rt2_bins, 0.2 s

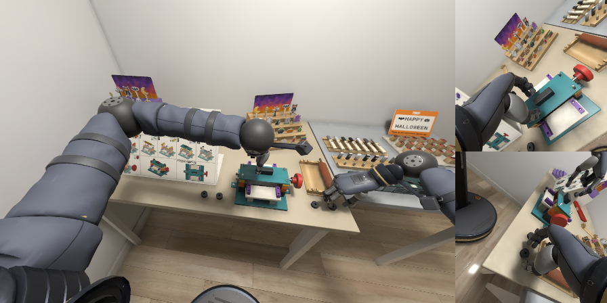R 488 -283 39, 0 0 -100, -11 99 0, 36, tips 15 22 124, 24 72 125, 6 72 125, -10 40 67, -21 39 60. L 500 1 143, 2 -2 -100, -100 4 -2, 36, tips 15 -21 125, 24 -73 125, 6 -72 126, -10 -41 64, -21 -40 58. Base. Camera 131 19 522, 72 18 -67, 25 -97 0

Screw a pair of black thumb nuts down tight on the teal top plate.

0 128 128 128 128 128 128 160 128 128 128 128 128 128 128 128 128 128 128 128 128 128 128 115 160 130 130 128 65 158 128 128 128 128 128 128 128 128 128 128 128 128 128 128 128 128 128 128
